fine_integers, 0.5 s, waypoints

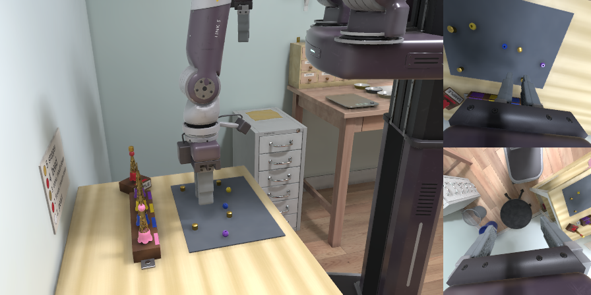R 322 -138 330, 0 0 -100, 0 100 0, 94. L 385 335 67, 0 0 -100, -34 94 0, 21. Base. Camera 285 980 431, 9 -92 -37, -100 -9 -2
32185,-13795,33035,-1,-31396,22,9400,38484,33471,6683,5353,-30942,-38,2094,0,0,0

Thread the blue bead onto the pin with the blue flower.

32162,-13798,33042,-1,-31396,-3,9400,34646,27996,4112,5344,-30927,26,2094,-26,6,0
